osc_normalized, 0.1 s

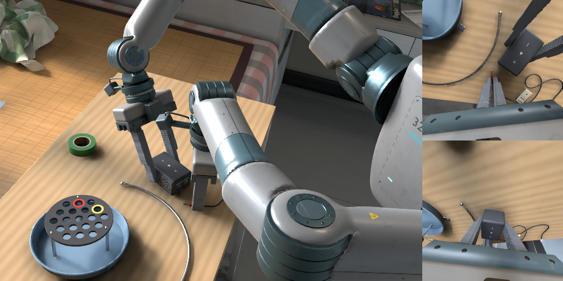R 437 -387 23, -15 48 -87, -95 -31 0, 55. L 406 -280 12, 0 0 -100, -48 -88 0, 6. Camera 793 316 755, -43 -65 -63, -88 47 12

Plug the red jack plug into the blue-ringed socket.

[0.013, 0.006, 0.043, 0.001, 0.000, 0.049, 0.30, -0.003, 0.007, 0.051, 0.001, 0.000, -0.041, 1.00]
